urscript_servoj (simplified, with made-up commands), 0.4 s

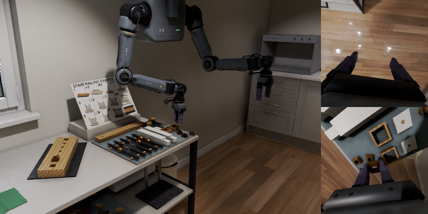R joints -6 14 -62 94 -12 -79 -3, 162 12 97, -2 0 -100, -98 21 2, 31. L joints 22 4 8 80 2 -102 -11, 550 332 275, 0 0 -100, 0 100 0, 94. Torso joints 699. Camera 1301 -1176 698, -71 64 -30, 67 74 0
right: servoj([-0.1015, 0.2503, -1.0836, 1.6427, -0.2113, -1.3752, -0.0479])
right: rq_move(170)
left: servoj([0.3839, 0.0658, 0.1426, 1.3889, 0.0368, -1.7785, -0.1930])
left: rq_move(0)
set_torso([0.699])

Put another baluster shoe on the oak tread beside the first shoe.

right: servoj([-0.3416, 0.4299, -0.8054, 1.8623, -0.2992, -1.3426, -0.0772])
right: rq_move(201)
left: servoj([0.3831, 0.0660, 0.1419, 1.3898, 0.0369, -1.7783, -0.1925])
